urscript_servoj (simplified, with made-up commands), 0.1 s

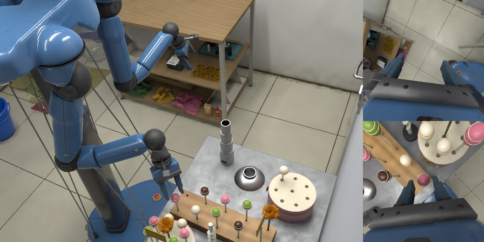R joints -6 -26 132 -21 -96 -120, 315 -271 154, 21 -34 -92, -85 -53 0, 47. L joints 53 -8 121 6 -91 121, 322 499 163, 30 23 -93, -8 -96 -27, 94. Torso joints 803. Base. Camera 537 -994 1290, -14 68 -72, 99 9 -11
right: servoj([-0.1084, -0.4506, 2.3102, -0.3721, -1.6706, -2.0894])
right: rq_move(128)
left: servoj([0.9254, -0.1476, 2.1096, 0.1034, -1.5863, 2.1118])
left: rq_move(0)
set_torso([0.803])
set_base([0.000, 0.000, 0.0000])

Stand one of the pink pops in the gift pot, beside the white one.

right: servoj([-0.0715, -0.4503, 2.2529, -0.3631, -1.6026, -2.1021])
right: rq_move(138)
set_base([0.000, 0.000, 0.0001])
